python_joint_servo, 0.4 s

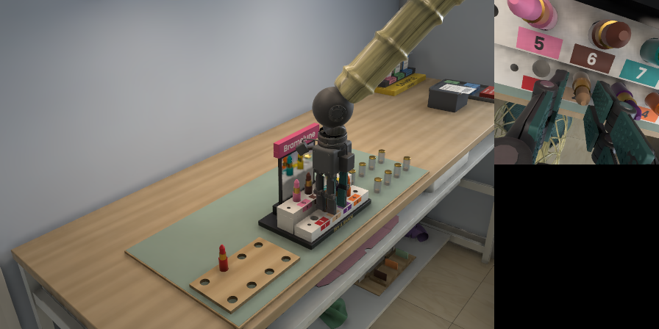R joints 147 18 25 120 -42 -44 47, 617 -131 942, -2 -1 -100, 0 -100 1, 30. Torso joints 554. Base. Camera 82 685 1519, 63 -64 -44, -73 -68 -5
arm.servo_j([2.574, 0.314, 0.436, 2.100, -0.738, -0.770, 0.825])
arm.gripper.move(0.030)
torso.move(0.554)
base.move(0.000, 0.000, 0.000)

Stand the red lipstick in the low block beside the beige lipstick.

arm.servo_j([2.634, 0.339, 0.495, 2.059, -0.682, -0.892, 0.803])
